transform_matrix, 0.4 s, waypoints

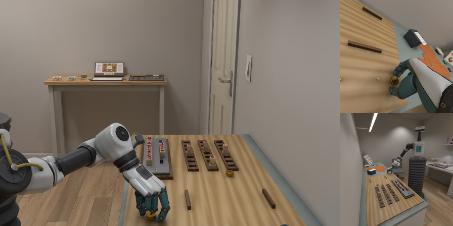R 297 -489 29, 0 0 -100, 17 -98 0, 35, tips 15 21 125, 23 71 126, 6 72 125, -10 41 66, -21 39 60. Base. Camera -386 -1061 546, 77 58 -26, 60 -80 1
matrix: 0.985 0.173 -0.003 0.297 0.173 -0.985 0.000 -0.489 -0.003 0.000 -1.000 0.029; gripper: 0.035; thumb: 0.015 0.021 0.125; index: 0.023 0.071 0.126; middle: 0.006 0.072 0.125; ring: -0.010 0.041 0.066; little: -0.021 0.039 0.060
base: 0.000 0.000 0.000

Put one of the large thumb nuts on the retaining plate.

matrix: 0.985 0.174 -0.001 0.298 0.174 -0.985 -0.001 -0.489 -0.001 0.001 -1.000 0.028; gripper: 0.020; thumb: 0.015 0.028 0.125; index: 0.023 0.061 0.126; middle: 0.006 0.064 0.125; little: -0.020 0.039 0.060
